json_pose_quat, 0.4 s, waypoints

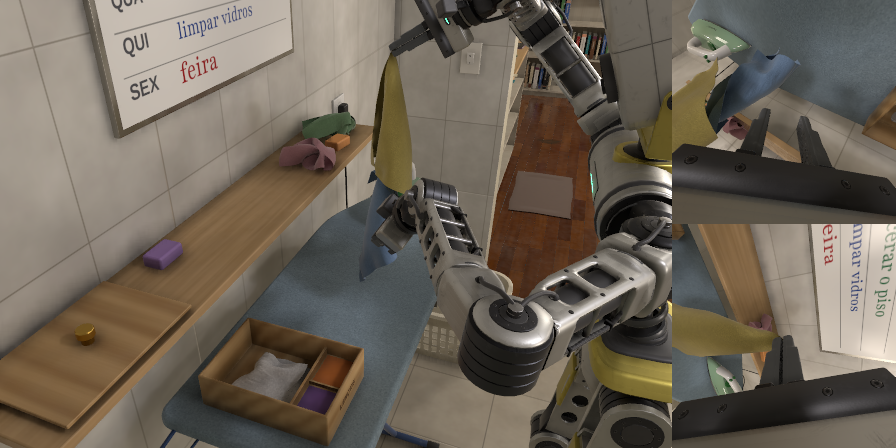R 472 -58 1429, 84 -8 -53, 53 -1 85, 1. L 449 88 1130, 49 -57 -66, 35 82 -45, 35. Base. Camera 236 941 1653, 30 -81 -50, -94 -33 -2
{"right": {"position": [0.472, -0.058, 1.429], "rotation": [0.363, 0.636, 0.602, 0.319], "gripper": 0.001}, "left": {"position": [0.449, 0.088, 1.130], "rotation": [0.300, 0.101, 0.906, -0.281], "gripper": 0.035}, "base": [0.000, 0.000, 0.000]}

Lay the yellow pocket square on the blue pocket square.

{"right": {"position": [0.471, -0.059, 1.429], "gripper": 0.000}, "left": {"position": [0.444, 0.091, 1.098], "rotation": [0.384, 0.308, 0.842, -0.222]}}
